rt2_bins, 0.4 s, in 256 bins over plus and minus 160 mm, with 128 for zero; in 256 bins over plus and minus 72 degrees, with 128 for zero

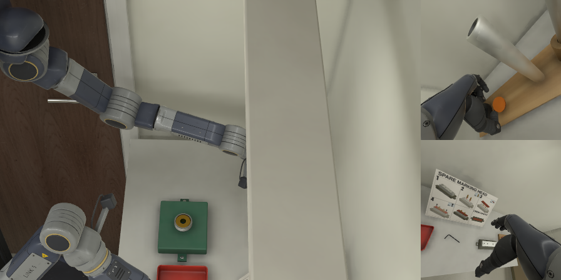R 567 -173 402, 0 0 -100, 100 0 0, 96, tips 15 -12 123, 21 106 124, 4 106 125, -13 107 122, -28 104 102. L 636 457 53, -11 24 -96, -91 -42 0, 31, tips 16 -15 108, 16 -79 109, 6 -44 74, -10 -40 66, -22 -39 59. Base. Camera 918 -650 1664, -24 56 -79, 91 42 2

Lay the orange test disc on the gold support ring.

0 128 128 128 128 128 128 0 128 128 128 128 128 128 128 128 128 128 128 128 128 128 128 129 130 121 128 129 128 172 128 128 128 128 128 128 128 128 128 128 128 128 128 128 128 128 128 128
